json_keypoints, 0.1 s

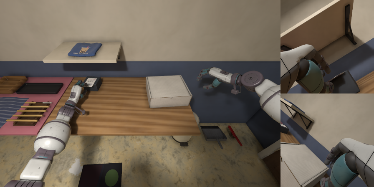R 807 -403 999, 41 29 -87, 72 48 50, 41, tips 21 27 153, 30 89 155, 6 89 155. L 908 427 866, 89 -8 -44, -44 5 -90, 27, tips 21 -33 153, 30 -80 155, 5 -81 154. Base. Head 0 43. Camera 165 0 1504, 73 0 -68, 0 -100 0
{"right": {"points": [758.0, -437.6, 1102.6, 785.2, -418.0, 983.5, 828.8, -388.5, 1013.7], "thumb": [21.3, 27.4, 153.2], "index": [29.7, 88.6, 154.9], "middle": [5.7, 88.5, 154.9]}, "left": {"points": [800.8, 435.7, 919.5, 897.4, 427.7, 845.0, 918.3, 425.3, 887.2], "thumb": [21.3, -33.3, 152.7], "index": [29.7, -80.1, 154.5], "middle": [5.4, -81.5, 154.1]}, "base": [0.0, 0.0, 0.000], "head": [-0.001, 0.752]}

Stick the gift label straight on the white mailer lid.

{"right": {"points": [758.1, -437.8, 1102.4, 785.1, -418.2, 983.1, 829.1, -388.5, 1013.7], "thumb": [21.4, 27.2, 153.2], "index": [29.7, 88.3, 154.4], "middle": [5.7, 88.7, 154.7]}, "left": {"points": [817.8, 435.3, 914.7, 917.1, 427.4, 845.5, 932.6, 425.7, 876.7], "thumb": [22.3, -44.3, 150.7], "index": [29.7, -73.1, 152.5], "middle": [6.4, -77.5, 153.1]}, "head": [-0.003, 0.752]}
